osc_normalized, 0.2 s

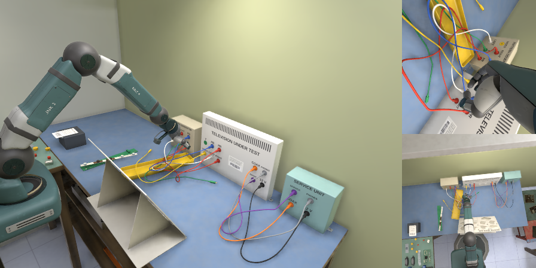R 700 -28 153, 49 -60 -63, 46 80 -39, 3, tips 18 34 106, 18 60 108, 6 44 74. Base. Camera 16 -795 720, 63 65 -43, 73 -68 5

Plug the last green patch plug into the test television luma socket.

[-0.075, 0.002, -0.037, 0.140, -0.038, -0.163, 0.94, 0.000, 0.000, 0.000, 0.000, 0.000, 0.000, 0.000, 0.000, 0.000, 0.000, 0.000, 0.000]
